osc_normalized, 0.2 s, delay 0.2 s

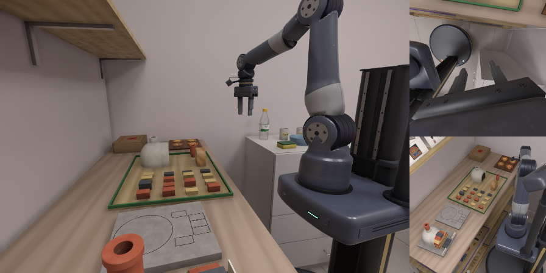R 147 -378 237, 0 0 -100, 30 -95 0, 53. Base. Camera 592 465 335, -27 -94 -22, -96 28 -1

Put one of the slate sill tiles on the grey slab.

[0.178, 0.080, -0.110, 0.004, -0.013, 0.223, 0.05, 0.000, 0.000, 0.000]
